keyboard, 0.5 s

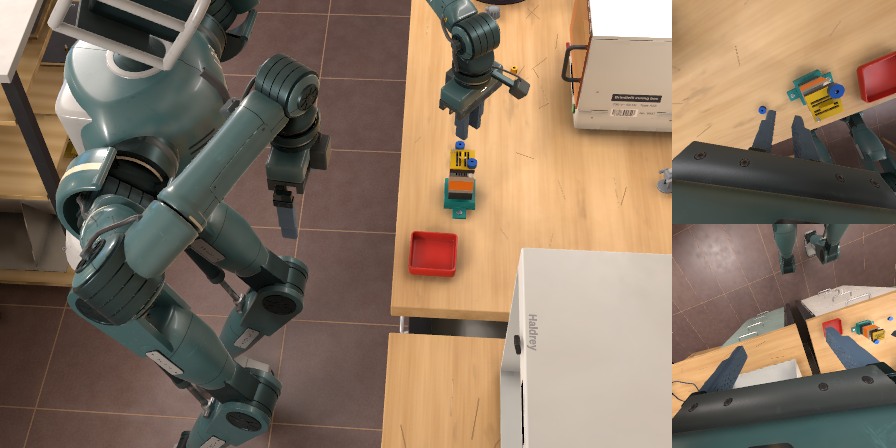R -95 1076 874, 0 100 0, 20 0 98, 110. L 173 1324 1218, 0 100 0, -69 0 -72, 24. Base. Camera 1448, -3 79 61, 100 4 0

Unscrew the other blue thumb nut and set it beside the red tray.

L> d2 r14 s65 e25
